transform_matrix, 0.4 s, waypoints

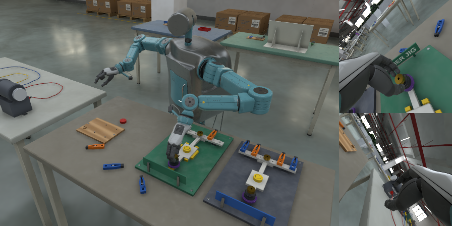R 536 -292 106, 70 -8 -71, 68 37 63, 29, tips 15 17 124, 15 77 125, 6 44 74. L 429 475 75, -1 0 -100, -79 -62 0, 32, tips 15 -23 124, 24 -70 125, 6 -70 125. Base. Camera 834 1166 748, -41 -76 -51, -88 47 2
right matrix: -0.210 0.683 0.700 0.536 0.926 0.368 -0.081 -0.292 -0.313 0.631 -0.710 0.106; gripper: 0.029; thumb: 0.015 0.017 0.124; index: 0.015 0.077 0.125; middle: 0.006 0.044 0.074
left matrix: 0.617 -0.787 -0.005 0.429 -0.787 -0.617 0.001 0.475 -0.004 0.003 -1.000 0.075; gripper: 0.032; thumb: 0.015 -0.023 0.124; index: 0.024 -0.070 0.125; middle: 0.006 -0.070 0.125
base: 0.000 0.000 0.000

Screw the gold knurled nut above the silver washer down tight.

right matrix: -0.211 0.682 0.700 0.536 0.926 0.368 -0.080 -0.292 -0.313 0.631 -0.710 0.106; index: 0.015 0.077 0.126; middle: 0.006 0.044 0.073
left matrix: 1.000 -0.018 0.002 0.431 -0.018 -1.000 0.000 0.476 0.002 0.000 -1.000 0.075; thumb: 0.015 -0.024 0.124; middle: 0.006 -0.071 0.124
